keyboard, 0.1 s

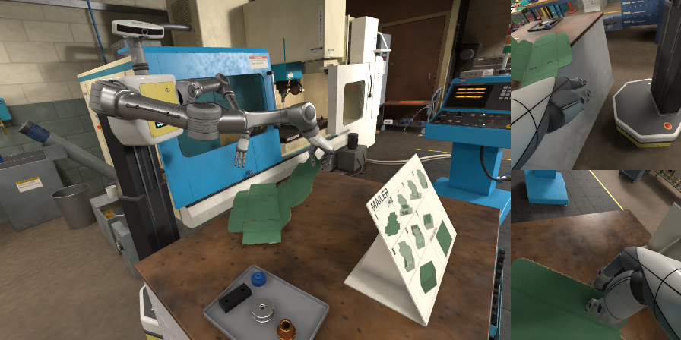R 216 353 907, -22 95 22, 96 25 -10, 0, tips 17 41 133, 26 55 135, 6 56 134, -11 56 131. L -159 492 1450, -30 95 9, -1 -10 99, 38, tips 30 -104 101, 28 -151 109, 5 -165 111, -19 -156 106. Base. Camera 1404, -3 36 93, 100 9 0

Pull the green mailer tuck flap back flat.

R> a2 s6 e1
